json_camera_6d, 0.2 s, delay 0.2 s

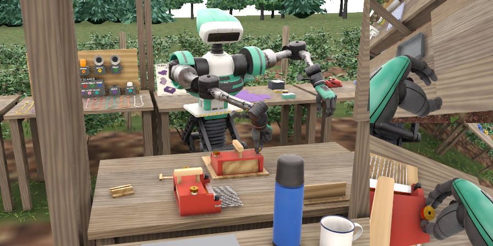R 310 107 1639, 5 96 29, 34 -29 90, 31, tips 15 24 124, 24 70 125, 6 69 126, -10 40 66, -22 40 59. L 676 -48 1883, 4 96 29, -44 -24 86, 32, tips 15 -23 124, 24 -70 126, 6 -70 125, -10 -40 66, -21 -39 59. Base. Camera 1505, -3 -96 -28
{"right": {"position": [0.310, 0.107, 1.639], "rotation": [-0.941, -0.057, 0.334, 0.336, -0.291, 0.896], "gripper": 0.031, "thumb": [0.015, 0.024, 0.124], "index": [0.024, 0.070, 0.125], "middle": [0.006, 0.069, 0.126], "ring": [-0.010, 0.040, 0.066], "little": [-0.022, 0.040, 0.059]}, "left": {"position": [0.676, -0.048, 1.883], "rotation": [-0.895, 0.162, -0.415, -0.444, -0.239, 0.864], "gripper": 0.032, "thumb": [0.015, -0.023, 0.124], "index": [0.024, -0.070, 0.126], "middle": [0.006, -0.070, 0.125], "ring": [-0.010, -0.040, 0.066], "little": [-0.021, -0.039, 0.059]}, "base": [0.000, 0.000, 0.000]}

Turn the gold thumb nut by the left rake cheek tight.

{"right": {"position": [0.308, 0.107, 1.638], "rotation": [-0.947, -0.061, 0.317, 0.321, -0.277, 0.906], "gripper": 0.031, "thumb": [0.015, 0.024, 0.124], "index": [0.024, 0.070, 0.125], "middle": [0.006, 0.069, 0.126], "ring": [-0.010, 0.040, 0.066], "little": [-0.022, 0.040, 0.060]}, "left": {"position": [0.676, -0.048, 1.883], "rotation": [-0.895, 0.161, -0.415, -0.444, -0.239, 0.864], "gripper": 0.032, "thumb": [0.015, -0.023, 0.124], "index": [0.024, -0.071, 0.125], "middle": [0.006, -0.071, 0.125], "ring": [-0.010, -0.040, 0.065], "little": [-0.021, -0.039, 0.059]}, "base": [0.000, 0.000, 0.000]}
